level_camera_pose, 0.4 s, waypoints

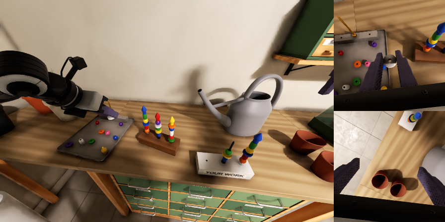R 418 116 192, 0 100 0, -24 0 97, 128. L -223 264 355, 13 79 61, 98 0 -20, 27. Base. Head 6 35. Camera 443, 0 57 82, 100 0 0
R605529298500600500476500597128 L444566339513579561598500480027 B500500500 E500500

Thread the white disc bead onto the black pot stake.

L468552330522579558593500463000
